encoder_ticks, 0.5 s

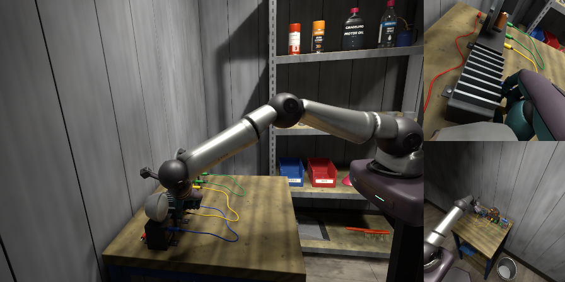R joints 1 73 27 41 118 -89 -38, 717 -33 41, 19 -8 -98, -40 -91 0, 1, tips 10 36 105, 18 58 109, 7 45 63, -10 43 55, -22 42 51. Torso joints 699. Base. Camera 624 691 498, -3 -96 -29, -100 5 -7
2059,2883,2353,2517,3396,1035,1616,1,10,36,105,18,58,109,7,45,63,-10,43,55,-22,42,51,699,0,0,2048

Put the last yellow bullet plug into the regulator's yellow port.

2077,2831,2361,2636,3400,1059,1675,0,17,36,106,18,55,108,7,44,74,-10,40,66,-21,39,60,698,0,0,2048
